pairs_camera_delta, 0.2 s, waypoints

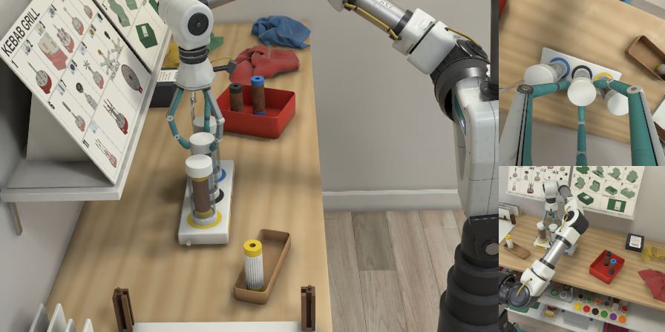R -106 -55 1667, 5 84 55, -24 54 -81, 52, tips 0 -32 199, 28 16 199, -29 16 199. Base. Camera 1042, -5 -84 -54

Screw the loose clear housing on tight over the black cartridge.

position x=-1 y=-1 z=+0 rotation rx=+0.9 ry=+14.8 rz=+10.1 grip=-15 thumb thumb_x=+0 thumb_y=+14 thumb_z=-3 index index_x=-19 index_y=-9 index_z=-5 middle middle_x=+18 middle_y=-11 middle_z=-5 | base forward=+0 left=+0 turn_left=+0.0
